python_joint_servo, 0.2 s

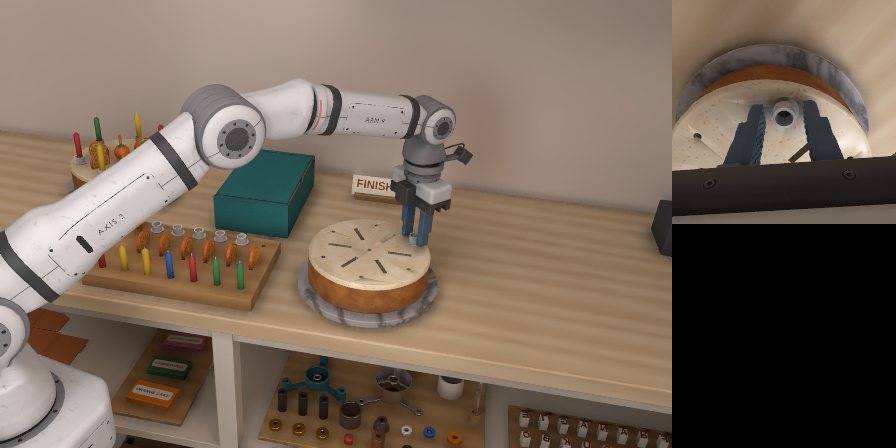R joints 35 55 49 0 76 -3, 644 -416 96, 0 1 -100, -54 -84 0, 32. Torso joints 472. Base. Camera -398 -674 752, 80 32 -52, 39 -92 4
arm.servo_j([0.619, 0.968, 0.862, 0.002, 1.318, -0.048])
arm.gripper.move(0.032)
torso.move(0.472)
base.move(0.000, 0.000, 0.000)

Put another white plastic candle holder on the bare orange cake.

arm.servo_j([0.619, 0.967, 0.856, 0.002, 1.325, -0.044])
arm.gripper.move(0.033)
